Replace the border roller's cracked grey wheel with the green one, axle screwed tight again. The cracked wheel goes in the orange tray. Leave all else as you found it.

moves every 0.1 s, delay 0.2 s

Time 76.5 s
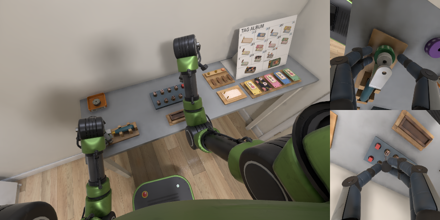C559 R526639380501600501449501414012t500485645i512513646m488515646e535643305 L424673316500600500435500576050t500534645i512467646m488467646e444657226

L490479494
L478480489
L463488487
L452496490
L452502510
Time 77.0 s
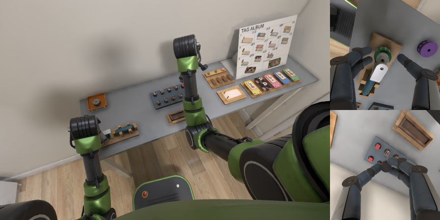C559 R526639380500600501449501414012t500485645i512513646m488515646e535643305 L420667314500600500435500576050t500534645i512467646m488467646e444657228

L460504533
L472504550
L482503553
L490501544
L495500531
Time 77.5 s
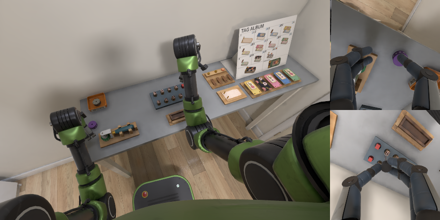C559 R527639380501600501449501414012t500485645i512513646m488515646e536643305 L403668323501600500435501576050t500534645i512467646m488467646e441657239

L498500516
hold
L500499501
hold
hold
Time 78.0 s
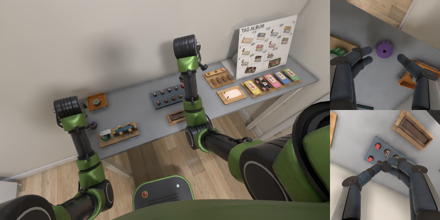C559 R527638380501600501449501414012t500485645i512513646m488515646e536643305 L401668333500600500435500576050t500534645i512467646m488467646e437656249

L500506500
L501512500
L501517500
L501517499t500496500i500504500m500504500
L500517499t500495500i500510500
L500515499i500506500m500505500
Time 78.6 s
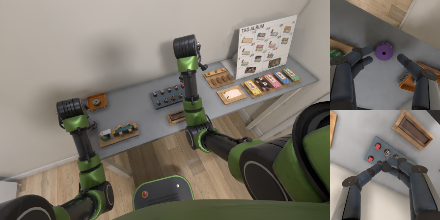C559 R527638380501600501449501414012t500485645i512513646m488515646e536643305 L401672334500600500435500576050t500534645i512467646m488467646e438656248

L500509499t500495500i500505500m500505500
Lt500495500i500503500m500505500
L500501499i500503500m500504500
Li500501500m500501500
Lt500495498i500504499m500504499
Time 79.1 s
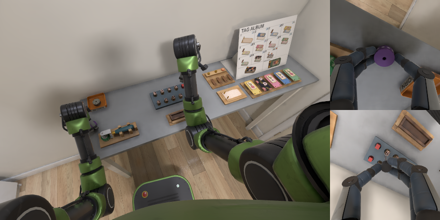C559 R526638380501600501449501414012t500485645i512513646m488515646e536643305 L401677334500600500435500576036t500527646i512474646m488474647e438657246

L501499499t500491497i500507498m500507498
L501494498t500491497
L503488494t500490497i500509498m500509498
L507483487t500491498
L512480478
L518480467
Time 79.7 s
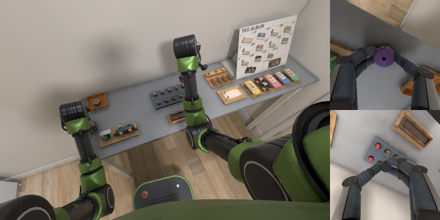C559 R527639380501600501449501414012t500485645i512513646m488515646e536643305 L402675333500600500435500576033t500525645i512475646m488474646e439657246

L522480459
L523483457
L522485460
L517489469
L512492478
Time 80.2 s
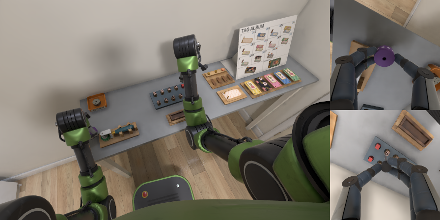C559 R526638380501600501449501414012t500485645i512513646m488515646e536643305 L409667319500600501435499576033t500526645i512476646m488475646e442657237

L507496487
hold
hold
L500499499
hold
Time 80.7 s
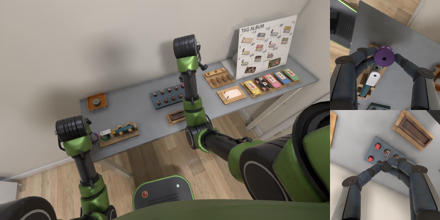C559 R526639380501600501449501414012t500485645i512513646m488515646e535643305 L413665312500600500435500576033t500526645i512476646m488475646e444658229

hold
L506499501
L512499503
L517499505
L519499506
L520499506
L520499506
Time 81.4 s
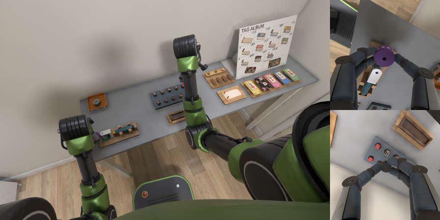C559 R526638380501600501449501414012t500485645i512513646m488515646e536643305 L416665313500600500435500576033t500526645i512476646m488475646e444658230

L516500504
L511500503t500493498i500506499m500506499
L506500501t500497500i500502500m500502500
L503500500t500501500i500499500m500499500
Lt500502500i500498500m500498500
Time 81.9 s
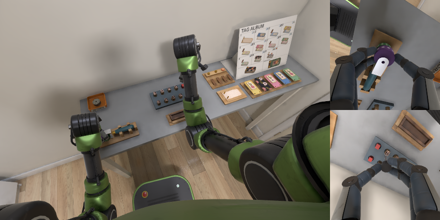C559 R526639380501600501449501414012t500485645i512513646m488515646e535643305 L423665315500600500435500576033t500526645i512476646m488475646e443658231

Lt500503500i500497500m500497500
Lt500504500i500496500m500496500
Lt500506500i500493500m500494500
hold
hold
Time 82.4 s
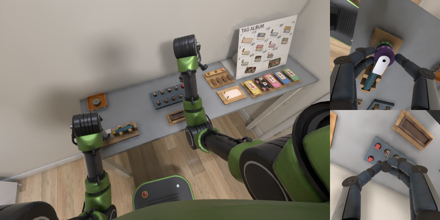C559 R526639380501600501449501414012t500485645i512513646m488515646e535643305 L424665315500600500435500576040t500529645i512472647m488471647e443658231

hold
hold
R500498499 L500498499
R500494499e500494501 L500494499e500495502
R500488499m500491497e500488501 L500488499e500489502
R501481499e500481500 L500482499e500481501
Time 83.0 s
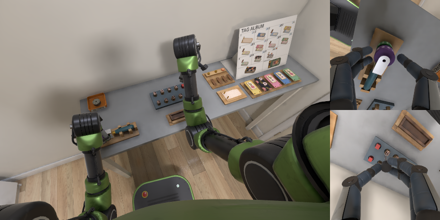C559 R526638380501600501449501414012t500485645i512513646m488515646e535643305 L424665315500600500435500576050t500534645i512467647m488467647e443658231

R501475499e500476501 L501476499e500476502
R501470499e500472503 L501470499e500474504
R500467499e499471504 L501467499e499473506
R500469499e499471503 L500469499e500473505
R500471499e500472502 L500471499e500473503
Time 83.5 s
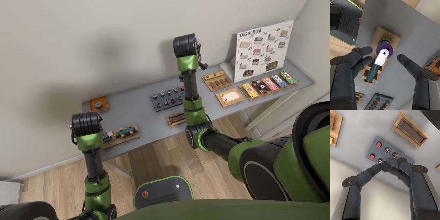C559 R527637380500600501449501414012t500486644i512514646m488515646e535644306 L424664315500600500435500576050t500534645i512467647m488467647e443659231

R500472499e500473501 L500472499e500473502
R500474499e500473500 L500473499e500473501
R500473499e500473500 L500473499e500473501
R500473499e500473501 L500473499e500473501
R501473498e500473500 L500474499e500473501
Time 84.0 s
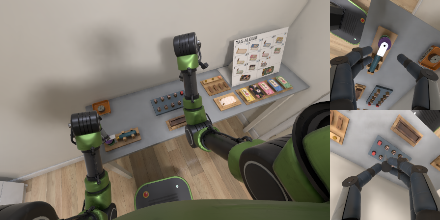C559 R526637380500600501449501414012t500486644i512514646m488515646e535643307 L424663315500600500435500576050t500534645i512467647m488467647e443659232

R501473498e500473501 L500473499e500473501
R501473499e500473501 L501473499e500473501
R500472499e500473501 L501473499e500473502
R500473499e500473501 L501473499e500473501
R500473499e500473501 L500473499e500473501
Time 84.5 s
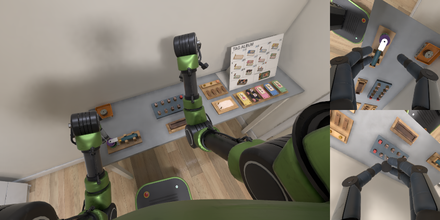C559 R527637380501600500449501414012t500486644i512514646m488515646e535644306 L424663315500600500435500576050t500534645i512467647m488467647e443659232

R500473499e500473500 L500473499e500473501
R500473499e500473500 L500474499e500473501
R500473498e500473500 L500473499e500473501
R501475498e501474499 L500475499e500473500
R501479499e502476497 L500479499e500473497
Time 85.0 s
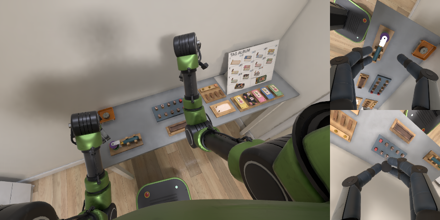C559 R526637380501600501449501414012t500486644i512514646m488515646e535642306 L424663315500600500435500576050t500534645i512467647m488467647e443658232

R501486499e501482498 L501486499e500480497
hold
hold
R500498499
hold
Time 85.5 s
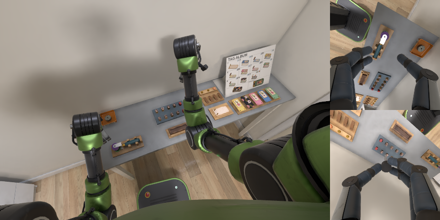C559 R527639380501600500449501414012t500486644i512514646m488515646e536643305 L424665316500600500435500576050t500534645i512467647m488467647e443658231

hold
hold
R494501494500498500500 L494502494500497500500
R486506490500496500500 L487506489500494500500
R472512482500492500500 L476511480500489500500
R461518474500488501500 L466516473500485500500
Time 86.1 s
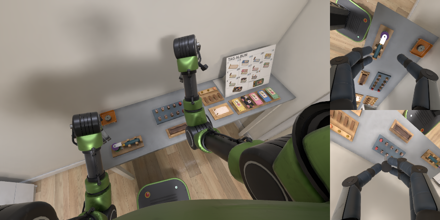C559 R526639379501600501449501414012t500486644i512514646m488515646e535643305 L424665315500600500435500576050t500534645i512467647m488467647e443658230

R452522468500486501500 L458520466500481501500
R447525465500485501500 L453523463500479501500
R445526464500484500500 L451525461500478501500
R444527464499483500500 L450525460500478501500
R445527464499483500500 L450525460500478501500
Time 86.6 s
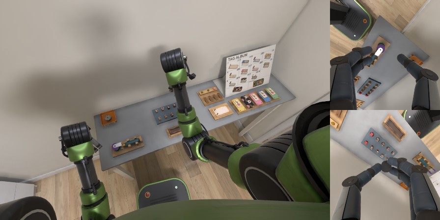C559 R511646370500600501463500407012t500486644i512514646m488515646e532648295 L410672305500600500420500560050t500534645i512467647m488467647e447657221

R445527464499484501500t500513494i500491497m500489496 L450525460500478501500
R445527464500484501500t500514494m500488496 L450525460499478501500
R444527463500484501500t500516493i500489496m500487495 L450525460499478501500
R444526463500483501500i500488495m500486494 L450525461499478501500
R445527463500483501500t500516493 L450524461500478501500
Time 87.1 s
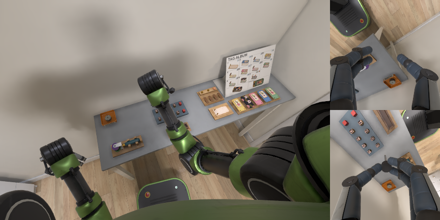C559 R487658355501600500486500401011t500486644i512514646m488515646e529652283 L389683289501600500405501532050t500534645i512467647m488467647e454656218

R445526464500484501500 L452523463500479501500
R445527464499484501500 L457521466500480501500
R445527464499484501500 L466516473499485501500
R445527464500483501500 L476511481499489502500
R445526464500483501500 L487505489
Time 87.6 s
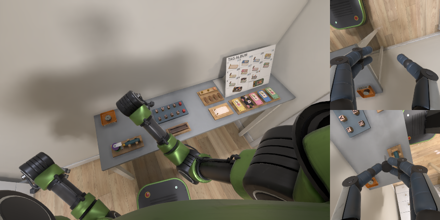C559 R464669340500600500510500401011t500486644i512514646m488515646e526653276 L369693273501600501400501501050t500534645i512467647m488467647e455656225

R446525464500484501500 L495502495500497501500
R451523467500486501500
R457521471500488501500 L501499499
R465517477500491501500
R473515481
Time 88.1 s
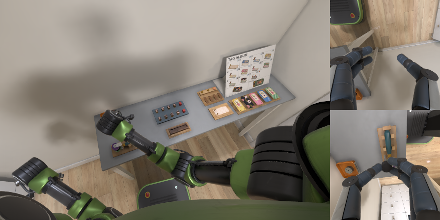C559 R441681326501600500533499406011t500486644i512514646m488515646e520651273 L363696268500600500400500491050t500534645i512467647m488467647e454657227

R478514485
R482515487
R486516489
R490515493500500501500
R495511496
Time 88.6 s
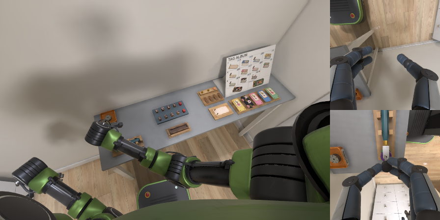C559 R428688318500600499540499408011t500486644i512514646m488515646e514649272 L363696268500600500400500491050t500534645i512467647m488467647e454657227

hold
hold
hold
hold
hold
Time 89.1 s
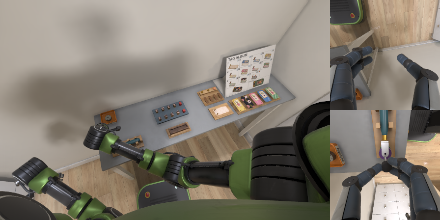C559 R425692316500600499540500408011t500486644i512514646m488515646e513649271 L363696268500600500400500491050t500534645i512467647m488467647e454657227

hold
R502499499
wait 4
R501501501498500500500
R501503502496500499500
R501505502
R501506501497500499500
R501507500
